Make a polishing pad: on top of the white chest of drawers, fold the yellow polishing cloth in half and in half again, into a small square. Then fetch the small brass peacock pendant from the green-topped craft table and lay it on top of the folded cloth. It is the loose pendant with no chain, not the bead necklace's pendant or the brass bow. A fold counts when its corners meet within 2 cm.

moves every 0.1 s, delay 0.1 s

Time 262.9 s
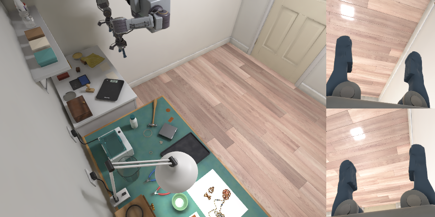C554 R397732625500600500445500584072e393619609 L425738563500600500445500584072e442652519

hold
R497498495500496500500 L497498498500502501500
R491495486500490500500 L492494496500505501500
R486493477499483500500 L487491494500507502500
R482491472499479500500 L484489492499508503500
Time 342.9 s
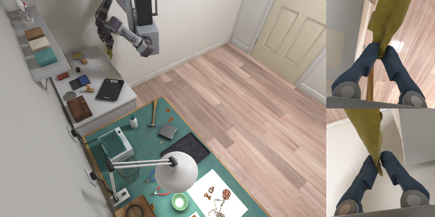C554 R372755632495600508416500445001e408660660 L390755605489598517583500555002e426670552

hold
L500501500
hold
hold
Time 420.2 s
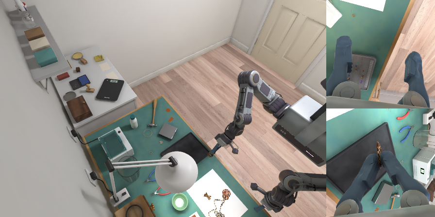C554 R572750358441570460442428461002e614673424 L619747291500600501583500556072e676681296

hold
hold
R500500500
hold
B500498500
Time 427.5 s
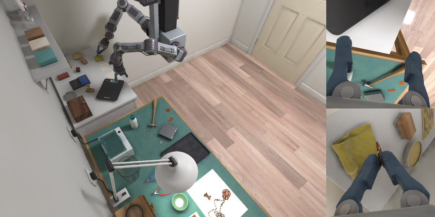C554 R361763601436570468437428469002e424687657 L428747502500600501584500554072e485681506

R497526506
R499521502
R500513500
R500507500
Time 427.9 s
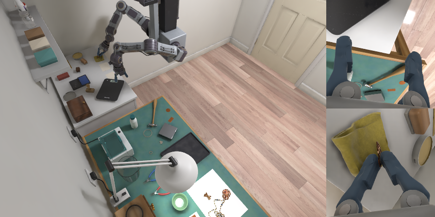C554 R360771603435569469437428470002e422692657 L428747502500600501584500554072e485681506

hold
hold
hold
R500498500500500499506
R499497499501500497514
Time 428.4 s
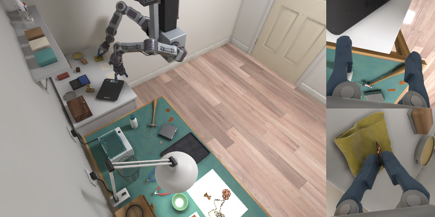C554 R360773603435569469437428470002e421692657 L428747502500600501584500554072e485681506

R498497499504500491500
R499498499508500485521
R501499500510500480500
R503501501511500477509e493487471
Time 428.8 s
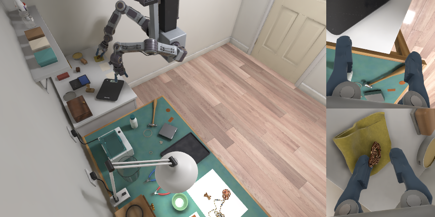C554 R360772603442577472431436467028e421690654 L428747502500600501584500554072e485681506

R504503502511500477500
R505503503511500478504
R506497503508500484500
R507488503505501490508
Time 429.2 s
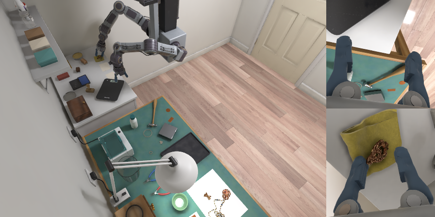C554 R361773603463591482418459461036e418686645 L428747502500600501584500554072e485681506

R509476505
R511468508501500498514
R513463511
R514461514500500500517
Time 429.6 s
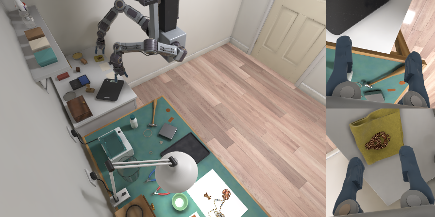C554 R364765605468594485415465460052e420682644 L428747502500600501584500554072e485681506

R514460515
R514461515500500500513e523485521
R513465514e521488519
R511471511
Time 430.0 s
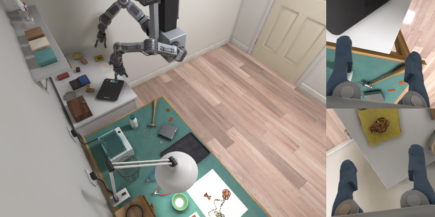C554 R368753609468593485415464460072e427676650 L428747502500600501584500554072e485681506

R507481508
hold
hold
hold
